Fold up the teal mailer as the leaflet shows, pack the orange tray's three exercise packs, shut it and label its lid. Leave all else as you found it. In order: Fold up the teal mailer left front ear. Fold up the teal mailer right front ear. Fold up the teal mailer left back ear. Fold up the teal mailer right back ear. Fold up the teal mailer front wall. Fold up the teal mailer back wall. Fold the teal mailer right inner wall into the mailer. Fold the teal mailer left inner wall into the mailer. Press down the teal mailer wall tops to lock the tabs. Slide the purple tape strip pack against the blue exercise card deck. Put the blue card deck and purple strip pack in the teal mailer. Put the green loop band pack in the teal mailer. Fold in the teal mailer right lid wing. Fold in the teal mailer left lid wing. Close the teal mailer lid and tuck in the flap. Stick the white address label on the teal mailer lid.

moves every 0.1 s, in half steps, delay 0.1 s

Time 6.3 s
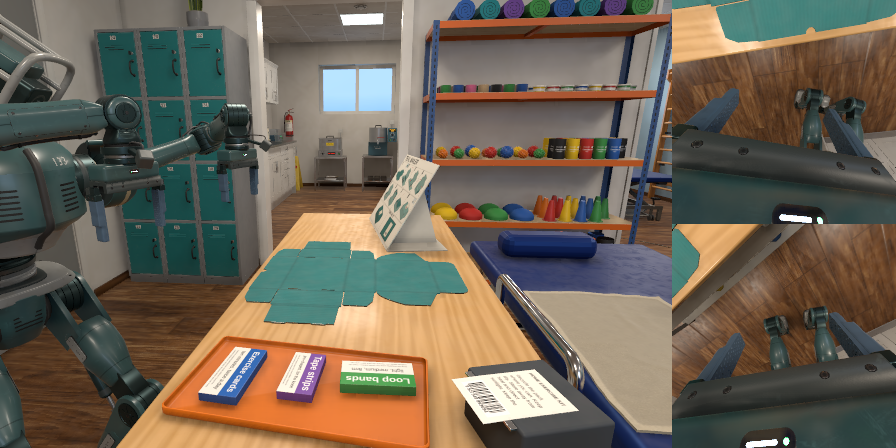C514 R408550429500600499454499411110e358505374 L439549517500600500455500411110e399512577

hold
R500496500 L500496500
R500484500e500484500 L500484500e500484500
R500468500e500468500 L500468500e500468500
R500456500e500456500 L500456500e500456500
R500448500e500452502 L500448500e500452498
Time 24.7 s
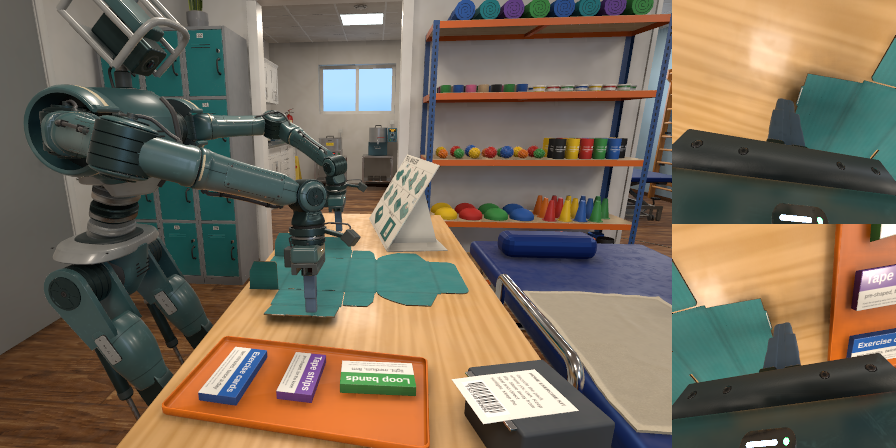C514 R495587419504599488490488401000e428509395 L510586566506599511490512401000e453501601

R585484543507500487500 L576482440491500489500e528510439
R557484564507500487500 L542486425491502489500e519506454
R526492574507500487500 L510494421491502489500e509498473
R508518559507498487500 L495518438491500489500
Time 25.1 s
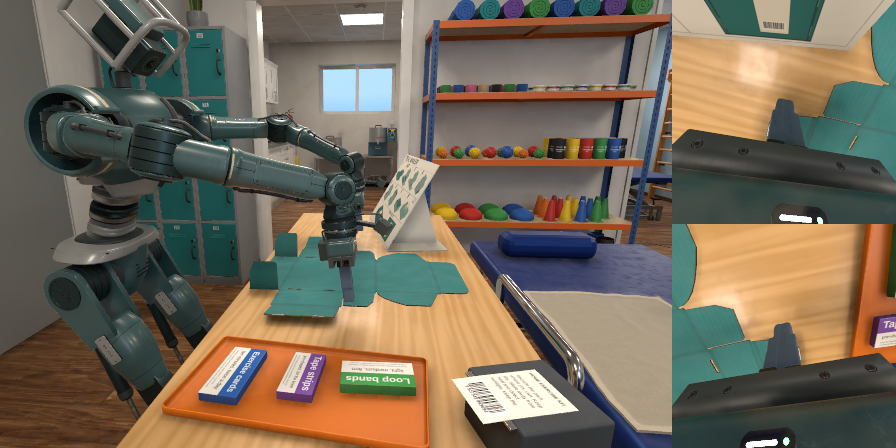C514 R512584428512599493490495401000e437510406 L525583554513599504490506401000e458503589

R504544534507498487500 L496542466491500489500
R501554514 L499552486493500493500
R501542506502500496500 L500544496
R500530502 L500530500
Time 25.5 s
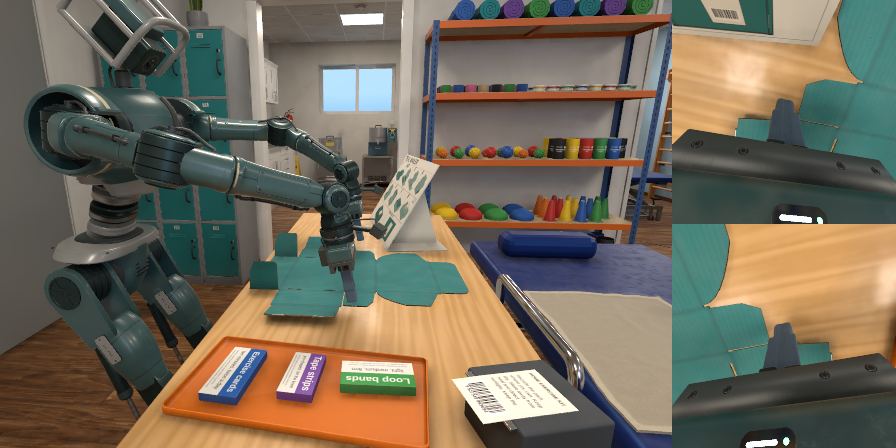C514 R513591436520598497490499400000e437514407 L524590545520598499490501400000e458507587

R500522500 L500520500
R500516498 L500516500
R500512498 L498514500
hold
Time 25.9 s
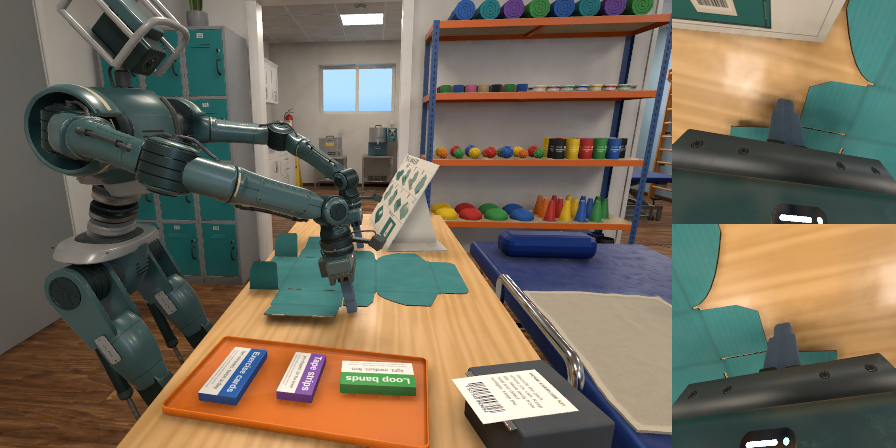C514 R513596437521598498490500400000e437516408 L524595545521598498490500400000e458510586

hold
R503504514 L502504486500502500500
R505502528500502500500 L503502472
R506502534 L502500464
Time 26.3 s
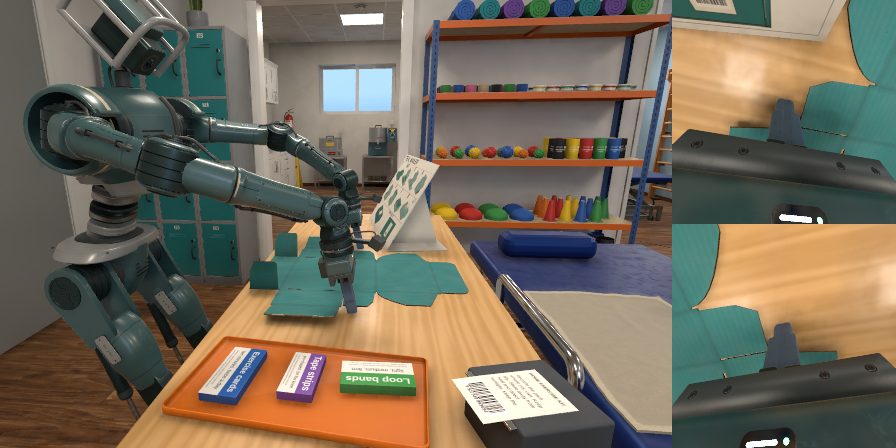C514 R513596437521598497490499400000e437517409 L524595545521598499490501400000e459510586

R503500528 L499500472
R502494518 L499494486
R502486516 L499486488e502484496
R502476516496498500500 L499474486502502500500
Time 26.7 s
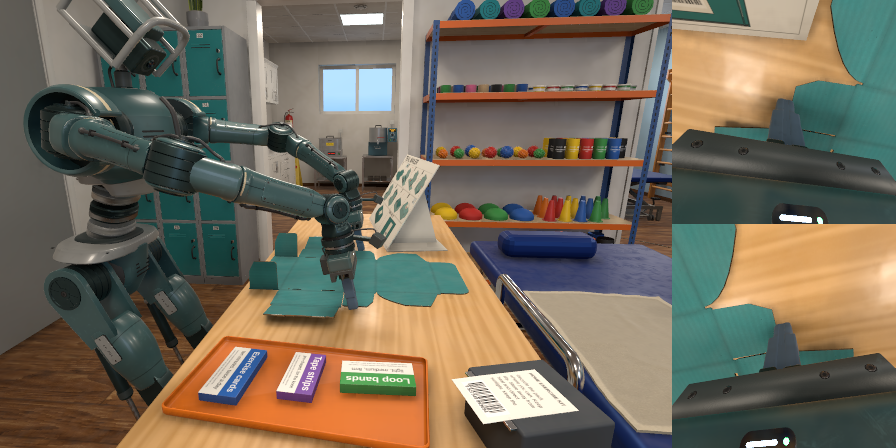C514 R514596441521598496489499401000e439516411 L525595541521598499490501401000e459510583

R502468518490498501500 L498468482510502499500
R502466522486500501500 L496468480516502498500
R503466524482500502500 L496466478518500498500
R503468526482498504500 L495470474518500498500
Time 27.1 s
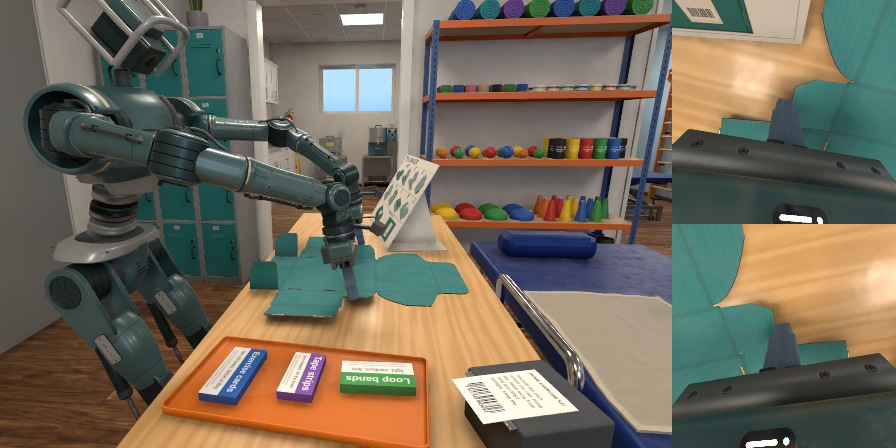C514 R514590442520597488489490401000e441513413 L525589540522597507490509401000e460505580

R500478522486498503500 L498478478514502499500
R498504502504498500500 L500506498496502502500
R496534480520500498500 L502532520478502504500
R497552474530500497500 L503552526470500503500
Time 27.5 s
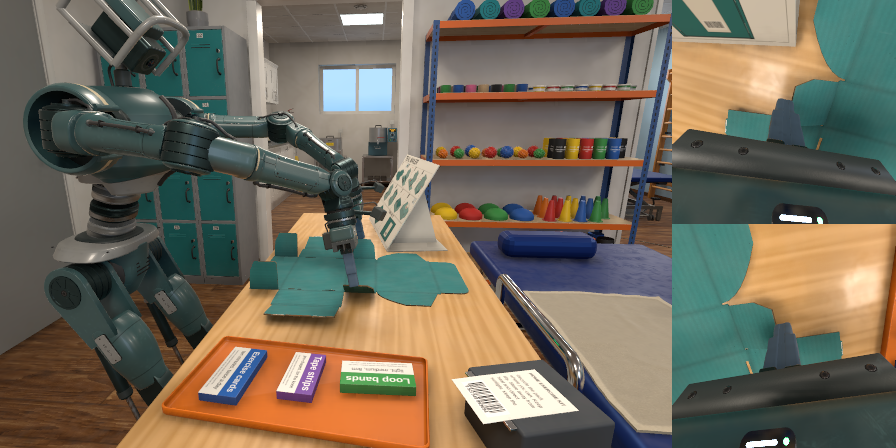C514 R514585444519596480489481402000e443510417 L525585538523596516490518402000e461503575

R500552484530500497500 L502552518472500503500
R500532498518500498500 L500532502482500502500
R501510510508500499500 L499510488492500501500
R502486516508500499500 L498486484492500501500
